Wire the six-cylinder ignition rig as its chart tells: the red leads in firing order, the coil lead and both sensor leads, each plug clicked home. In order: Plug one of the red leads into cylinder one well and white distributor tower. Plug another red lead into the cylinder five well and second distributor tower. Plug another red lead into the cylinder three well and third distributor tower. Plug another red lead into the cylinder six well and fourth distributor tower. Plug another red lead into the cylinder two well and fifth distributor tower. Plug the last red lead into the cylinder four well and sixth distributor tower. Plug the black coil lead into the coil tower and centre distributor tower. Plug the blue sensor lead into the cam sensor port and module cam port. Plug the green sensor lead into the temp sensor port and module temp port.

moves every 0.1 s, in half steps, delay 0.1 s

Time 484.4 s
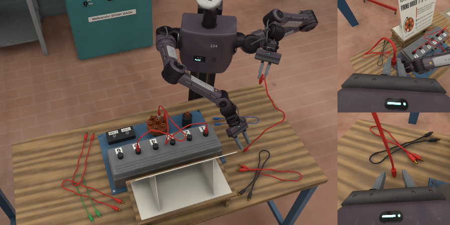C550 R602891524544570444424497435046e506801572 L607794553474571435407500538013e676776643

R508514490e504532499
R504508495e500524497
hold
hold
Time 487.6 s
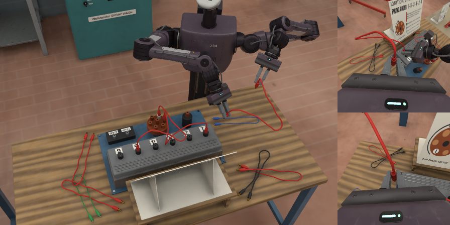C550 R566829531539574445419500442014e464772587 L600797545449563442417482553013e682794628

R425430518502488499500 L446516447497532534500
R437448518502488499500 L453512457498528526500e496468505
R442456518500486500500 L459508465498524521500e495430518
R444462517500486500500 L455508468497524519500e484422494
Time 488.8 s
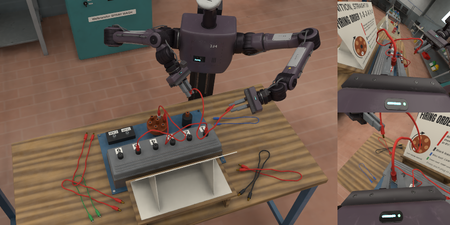C550 R521808542558572461443500418014e428786622 L564808517405531489477461589013e663773594

R394532533486478476500 L378530483488536501500
R402542534483480473500 L383532489485532496500
R426542530487486478500 L404530496484526494500
R450538523491492484500 L427528500485520493500e438526450
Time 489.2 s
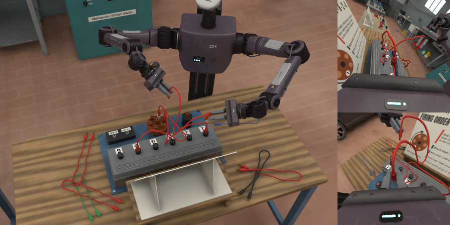C550 R498816549575555464457500410014e421802646 L539815513406533511500469595013e643775574

R464538518494492487500 L446524499487514492500e466542462
R475528513496494491500 L471514501492508496500e483536475
R490512507 L492504503e493518490
R500502503
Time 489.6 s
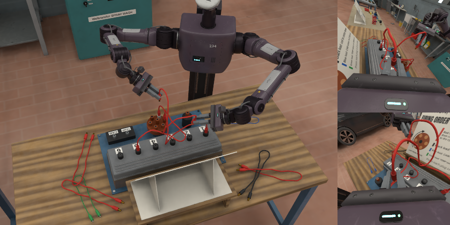C550 R491823552581547466461500408014e421805653 L528819512409537517508476597013e639782569

hold
hold
hold
hold
R506498501 L504498502
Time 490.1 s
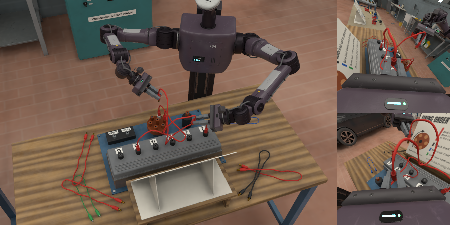C550 R490823552581547466461500408014e421805653 L528819512409537517508476597013e639782569

L506498501
hold
R504498502
L502498503
hold
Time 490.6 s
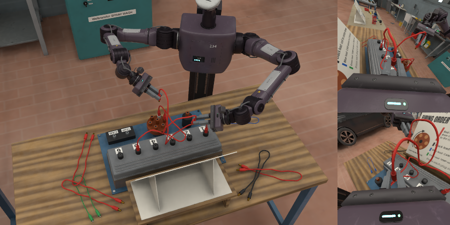C550 R491823552581547466461500408014e421805652 L529819512409537517508476597013e639782569

R506498501 L507498503
R511498502 L512498504 B501498498
R516498501500498500500 L518498505 B502497496
R516498501 L521500505500498500500 B502496494
R520498501500496500500 L525500504500496500500 B503495493
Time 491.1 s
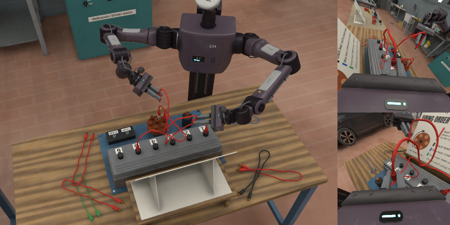C550 R491823552581548466461500408014e420805652 L529819512409537517508476597013e639781569

R528498502 L531498505 B504494492
R533500501500496500500 L536498506500498500500 B504493491
R536500499498496501500 L543498506500496500500 B504492489
R537498501497496500500 L546498507500494500500 B505491487
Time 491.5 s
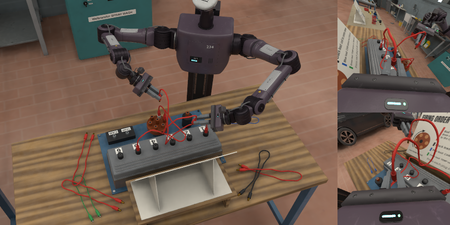C550 R492823552581548466461500408014e416804651 L529819512409537517508476597013e640781569

R541496503499494498500 L547498508500494500500 B506490486
R544498501500494500500 L552500508500496500500 B506489486
R548500498500494500500 L556500507500496500500 B507488485
R550498499500494500500 L560500509500494500500 B507487484
